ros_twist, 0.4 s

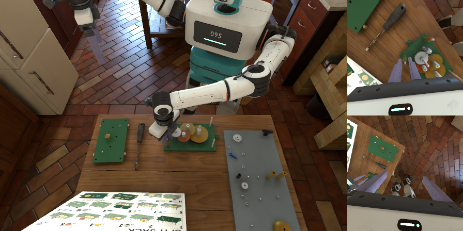R 450 -361 357, 0 0 -100, -68 -73 0, 128. L 551 -14 83, 0 0 -100, -99 10 0, 22. Base. Camera 844 210 812, -47 -30 -83, -49 87 -3

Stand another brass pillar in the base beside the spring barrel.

right_twist: {linear: {x: 0.000, y: 0.000, z: 0.000}, angular: {x: 0.00, y: 0.00, z: 0.00}}
right_gripper: {position: 0.128}
left_twist: {linear: {x: -0.010, y: 0.060, z: 0.174}, angular: {x: 0.00, y: 0.00, z: 0.00}}
left_gripper: {position: 0.022}
cmd_vel: {linear: {x: 0.000, y: 0.000}, angular: {z: 0.000}}
